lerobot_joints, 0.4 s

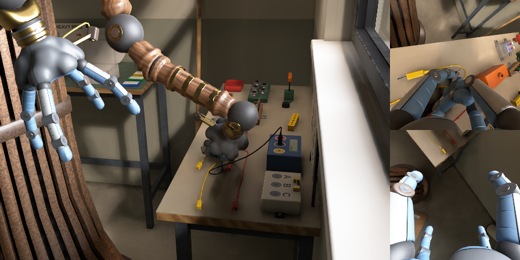R joints -15 -10 21 137 18 -110 65, 479 -227 1178, 27 21 -94, 49 -87 -5, 195, tips 0 -110 179, 109 0 179, 0 109 179, -109 0 179. L joints -34 19 48 54 -45 -102 -41, 456 317 870, -55 43 -71, -56 44 70, 0, tips 0 -22 142, 14 1 180, 0 23 107, -14 1 180. Torso joints 699. Camera 1108 -756 1507, -52 75 -40, 83 55 -4
{"right_j1.pos": -15.5, "right_j2.pos": -10.3, "right_j3.pos": 21.2, "right_j4.pos": 136.6, "right_j5.pos": 18.5, "right_j6.pos": -110.4, "right_j7.pos": 65.3, "right_grip.pos": 100, "right_thumb_x.pos": 0.0, "right_thumb_y.pos": -109.6, "right_thumb_z.pos": 178.9, "right_index_x.pos": 109.4, "right_index_y.pos": 0.0, "right_index_z.pos": 179.0, "right_middle_x.pos": 0.0, "right_middle_y.pos": 109.4, "right_middle_z.pos": 179.0, "right_ring_x.pos": -109.4, "right_ring_y.pos": 0.0, "right_ring_z.pos": 179.0, "left_j1.pos": -34.1, "left_j2.pos": 19.4, "left_j3.pos": 47.6, "left_j4.pos": 54.0, "left_j5.pos": -45.2, "left_j6.pos": -101.6, "left_j7.pos": -41.1, "left_grip.pos": 0, "left_thumb_x.pos": 0.0, "left_thumb_y.pos": -21.7, "left_thumb_z.pos": 141.7, "left_index_x.pos": 13.8, "left_index_y.pos": 1.3, "left_index_z.pos": 179.9, "left_middle_x.pos": 0.0, "left_middle_y.pos": 22.6, "left_middle_z.pos": 107.4, "left_ring_x.pos": -13.7, "left_ring_y.pos": 1.5, "left_ring_z.pos": 179.8, "t1.pos": 698.9}

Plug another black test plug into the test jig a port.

{"right_j1.pos": -15.5, "right_j2.pos": -10.3, "right_j3.pos": 21.1, "right_j4.pos": 136.6, "right_j5.pos": 18.4, "right_j6.pos": -110.5, "right_j7.pos": 65.3, "right_grip.pos": 100, "right_thumb_x.pos": 0.0, "right_thumb_y.pos": -109.6, "right_thumb_z.pos": 178.9, "right_index_x.pos": 109.4, "right_index_y.pos": 0.0, "right_index_z.pos": 179.0, "right_middle_x.pos": 0.0, "right_middle_y.pos": 109.4, "right_middle_z.pos": 179.0, "right_ring_x.pos": -109.4, "right_ring_y.pos": 0.0, "right_ring_z.pos": 179.0, "left_j1.pos": -47.0, "left_j2.pos": 11.2, "left_j3.pos": 53.5, "left_j4.pos": 79.2, "left_j5.pos": -32.3, "left_j6.pos": -108.1, "left_j7.pos": -36.3, "left_grip.pos": 0, "left_thumb_x.pos": 0.0, "left_thumb_y.pos": -33.8, "left_thumb_z.pos": 122.0, "left_index_x.pos": 0.8, "left_index_y.pos": 2.6, "left_index_z.pos": 173.9, "left_middle_x.pos": 0.0, "left_middle_y.pos": 25.6, "left_middle_z.pos": 110.4, "left_ring_x.pos": -1.7, "left_ring_y.pos": 1.8, "left_ring_z.pos": 173.8, "t1.pos": 699.2}
